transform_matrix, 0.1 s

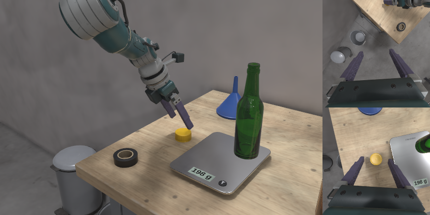R 311 -288 65, 44 -14 -89, -30 -95 0, 74. L 237 -29 288, 0 -15 -99, -71 -70 11, 80. Camera -292 -763 446, 68 61 -41, 66 -75 -4
right matrix: 0.847 -0.303 0.438 0.311 -0.269 -0.953 -0.139 -0.288 0.459 0.000 -0.888 0.065; gripper: 0.074
left matrix: 0.709 -0.705 0.002 0.237 -0.697 -0.701 -0.151 -0.029 0.107 0.106 -0.989 0.288; gripper: 0.080

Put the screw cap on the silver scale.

right matrix: 0.847 -0.303 0.438 0.311 -0.269 -0.953 -0.139 -0.288 0.459 0.000 -0.888 0.050
left matrix: 0.709 -0.705 0.002 0.237 -0.697 -0.701 -0.151 -0.029 0.107 0.106 -0.989 0.273
